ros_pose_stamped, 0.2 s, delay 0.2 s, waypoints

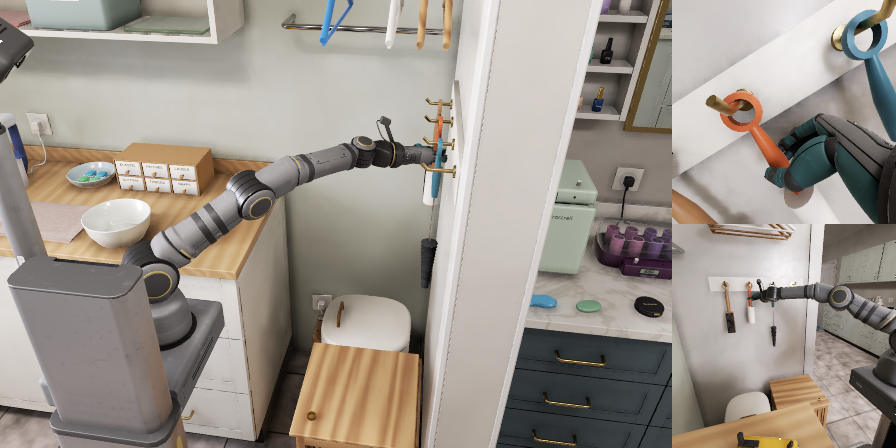R 540 -583 1220, 84 -50 -22, -51 -86 -1, 16, tips 13 24 104, 18 51 105, 3 52 105. Camera -797 -532 1812, 84 13 -53, 16 -99 0
pose: {position: {x: 0.5399, y: -0.5834, z: 1.2198}, orientation: {x: 0.753, y: -0.209, z: 0.603, w: 0.162}}
gripper: {position: 0.0155}
thumb: {thumb_x: 0.0129, thumb_y: 0.0236, thumb_z: 0.1042}
index: {index_x: 0.0177, index_y: 0.0513, index_z: 0.1053}
middle: {middle_x: 0.0033, middle_y: 0.0521, middle_z: 0.1052}

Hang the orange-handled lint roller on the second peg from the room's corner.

pose: {position: {x: 0.5373, y: -0.5823, z: 1.2193}, orientation: {x: 0.753, y: -0.209, z: 0.603, w: 0.162}}
gripper: {position: 0.0014}
thumb: {thumb_x: 0.0129, thumb_y: 0.0256, thumb_z: 0.1041}
index: {index_x: 0.0177, index_y: 0.0493, index_z: 0.1053}
middle: {middle_x: 0.0033, middle_y: 0.0511, middle_z: 0.1052}
